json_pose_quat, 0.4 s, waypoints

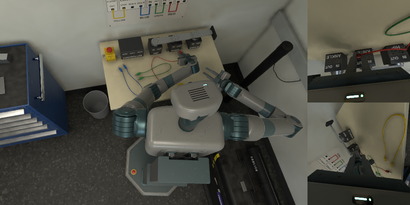R 544 -257 164, 74 44 -51, -66 37 -65, 24. L 749 -109 43, 77 20 -60, -24 97 0, 15. Base. Camera -160 185 1395, 35 -7 -93, 2 -100 8
{"right": {"position": [0.544, -0.257, 0.164], "rotation": [0.491, -0.556, 0.666, -0.081], "gripper": 0.024}, "left": {"position": [0.749, -0.109, 0.043], "rotation": [0.442, -0.109, 0.889, 0.055], "gripper": 0.015}, "base": [0.000, 0.000, 0.000]}

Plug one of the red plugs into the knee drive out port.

{"left": {"position": [0.755, -0.107, 0.045], "gripper": 0.000}}
